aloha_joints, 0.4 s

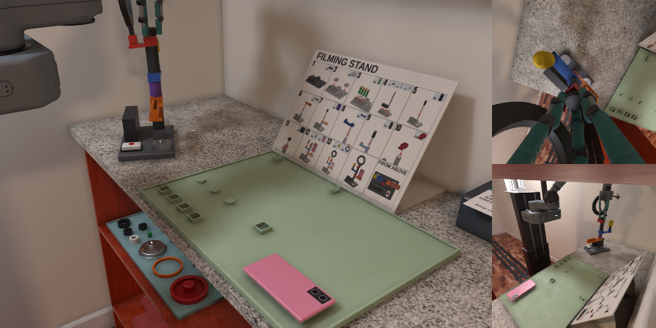R joints -10 -37 32 87 -19 72 143, 485 326 1206, -1 1 -100, 90 -44 -1, 30. Torso joints 980. Camera -2 -810 1386, 52 74 -43, 82 -57 -1
[-0.177, -0.648, 0.553, 1.520, -0.331, 1.256, 2.490, 0.24, 0.980]

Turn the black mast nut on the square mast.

[-0.194, -0.620, 0.526, 1.469, -0.357, 1.356, 2.442, 0.18, 0.980]
